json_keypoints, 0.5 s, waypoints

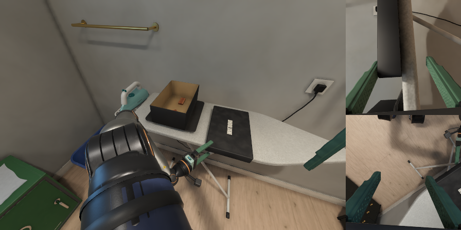R 346 36 1193, 0 0 -100, 0 100 0, 80. L 388 342 874, 98 20 0, 1 -2 -100, 80. Camera 75 77 1402, 32 69 -64, 91 -42 0
{"right": {"points": [345.5, 35.9, 1313.1, 345.5, -14.0, 1193.1, 345.6, 86.0, 1193.2]}, "left": {"points": [270.0, 317.8, 873.9, 387.9, 341.4, 824.4, 387.1, 343.2, 924.4]}}

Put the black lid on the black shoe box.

{"right": {"points": [345.7, 36.1, 1313.1, 345.7, -13.8, 1193.1, 345.8, 86.2, 1193.2]}, "left": {"points": [259.3, 315.3, 873.9, 377.1, 339.0, 824.1, 376.5, 341.0, 924.1]}}
